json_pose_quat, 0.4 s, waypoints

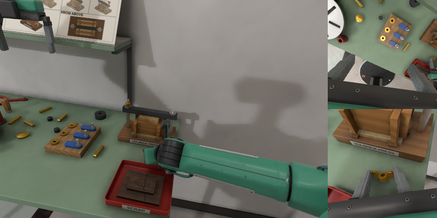R 587 -328 30, 72 11 -69, 17 -99 2, 44. L 683 46 374, 0 0 -100, 0 -100 0, 110. Camera 119 -240 503, 84 -19 -50, -17 -98 10
{"right": {"position": [0.587, -0.328, 0.030], "rotation": [0.026, -0.915, -0.080, -0.395], "gripper": 0.044}, "left": {"position": [0.683, 0.046, 0.374], "rotation": [0.001, -1.000, -0.001, 0.001], "gripper": 0.110}}

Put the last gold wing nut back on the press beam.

{"right": {"position": [0.587, -0.329, 0.024], "rotation": [0.026, -0.914, -0.079, -0.397], "gripper": 0.038}}
